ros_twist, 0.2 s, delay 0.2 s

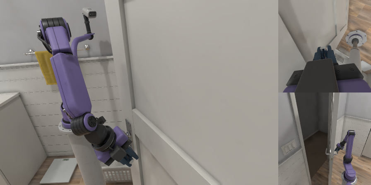R 291 -267 1003, 42 27 -87, -75 -44 -50, 20. Camera 362 -643 1416, -5 90 -43, 100 2 -9

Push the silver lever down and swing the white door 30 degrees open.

twist: {linear: {x: 0.000, y: 0.000, z: 0.000}, angular: {x: 0.00, y: 0.00, z: 0.00}}
gripper: {position: 0.046}
